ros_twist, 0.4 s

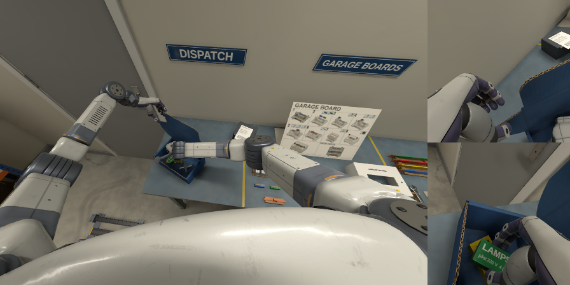R 518 167 43, -5 11 -99, 91 42 0, 35, tips 14 18 124, 24 68 125, 6 68 126, -10 43 56, -22 42 51. L 647 186 231, -20 -23 -95, -75 67 0, 30, tips 15 -24 124, 21 -69 126, 4 -69 125, -12 -69 122, -28 -72 109. Base. Head -8 57. Camera 120 -9 761, 54 -7 -84, -13 -99 0

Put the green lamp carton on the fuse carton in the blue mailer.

right_twist: {linear: {x: -0.001, y: 0.001, z: -0.005}, angular: {x: 0.00, y: 0.00, z: 0.00}}
right_gripper: {position: 0.020}
right_thumb: {thumb_x: 0.001, thumb_y: -0.014, thumb_z: 0.004}
right_index: {index_x: 0.001, index_y: 0.007, index_z: 0.003}
right_middle: {middle_x: 0.001, middle_y: 0.008, middle_z: 0.004}
right_ring: {ring_x: 0.000, ring_y: 0.000, ring_z: 0.000}
right_little: {little_x: 0.000, little_y: 0.000, little_z: 0.000}
left_twist: {linear: {x: 0.000, y: 0.000, z: 0.000}, angular: {x: 0.00, y: 0.00, z: 0.00}}
left_gripper: {position: 0.030}
left_thumb: {thumb_x: 0.000, thumb_y: 0.000, thumb_z: 0.000}
left_index: {index_x: 0.000, index_y: 0.000, index_z: 0.000}
left_middle: {middle_x: 0.000, middle_y: 0.000, middle_z: 0.000}
left_ring: {ring_x: 0.000, ring_y: 0.000, ring_z: 0.000}
left_little: {little_x: 0.000, little_y: 0.000, little_z: 0.000}
cmd_vel: {linear: {x: 0.000, y: 0.000}, angular: {z: 0.000}}
head: {pan: 0.00, tilt: 0.00}
